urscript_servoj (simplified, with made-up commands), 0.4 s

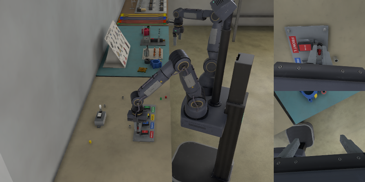R joints -12 3 -27 89 -18 83 -14, 377 -389 246, 0 0 -100, 0 -100 0, 110. L joints 23 13 -19 108 -15 47 71, 325 464 49, 0 0 -100, 97 23 0, 12. Torso joints 497. Base. Camera -231 1576 1177, 37 -74 -57, -90 -43 -3
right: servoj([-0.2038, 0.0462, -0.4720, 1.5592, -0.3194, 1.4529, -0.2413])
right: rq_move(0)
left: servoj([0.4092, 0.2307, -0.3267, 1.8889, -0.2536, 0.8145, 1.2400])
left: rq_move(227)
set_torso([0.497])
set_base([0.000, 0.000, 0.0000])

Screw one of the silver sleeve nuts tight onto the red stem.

left: servoj([0.5210, 0.2285, -0.1955, 1.8896, -0.3014, 0.8189, 0.3567])
left: rq_move(236)
set_base([0.000, 0.000, -0.0001])
